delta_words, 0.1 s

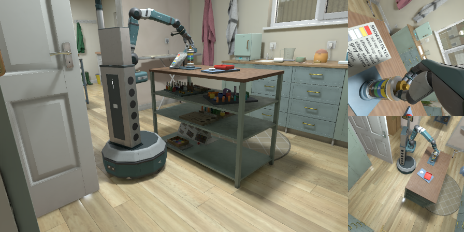R 142 37 2118, 26 94 -22, 66 0 76, 26, tips 17 25 124, 20 66 125, 4 66 124. Base. Camera 1050, -1 30 95, 100 4 0

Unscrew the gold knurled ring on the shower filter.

R right 2 down 2 near 1 tipaway 0 close 14t501500500i500499500m500499500 B500500500
